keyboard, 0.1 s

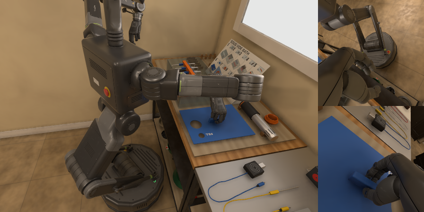R 346 674 669, 0 100 0, 21 1 -98, 11, tips 15 32 124, 24 58 125, 6 58 125, -10 40 63, -21 39 57. L -158 470 1232, 7 98 20, 30 -21 93, 32, tips 14 -24 124, 23 -70 125, 6 -70 125, -10 -40 66, -22 -39 59. Base. Camera 719, 2 66 75, 100 -4 0

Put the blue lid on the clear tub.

R> a1 r2 x11
